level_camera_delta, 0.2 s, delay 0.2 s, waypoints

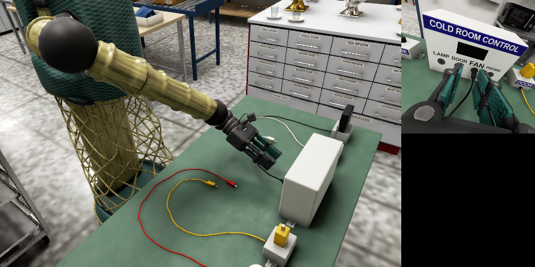R 184 623 676, 73 44 -53, -59 1 -81, 30. Camera 1583, -3 60 80, 100 6 0

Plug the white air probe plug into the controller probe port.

R510500590499499500524
